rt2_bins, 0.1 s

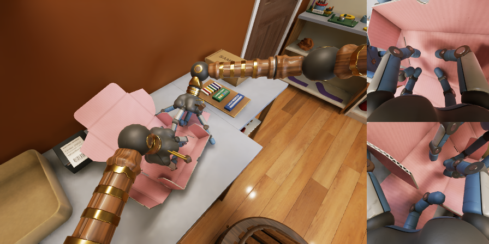R 694 -71 18, -21 70 -69, 96 28 0, 195, tips 0 -150 153, 72 0 179, -2 140 160, 26 0 113. L 659 11 34, 13 -48 -87, -85 40 -35, 58, tips 0 39 178, 39 0 179, 0 -39 179, -40 0 179. Base. Camera 379 229 623, 44 -46 -77, -73 -68 -1

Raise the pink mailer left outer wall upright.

0 128 128 128 129 128 128 0 128 127 127 128 128 128 130 128 128 128 128 128 128 128 128 128 128 128 158 128 128 128 128 128 128 128 128 128 128 128 128 128 128 128
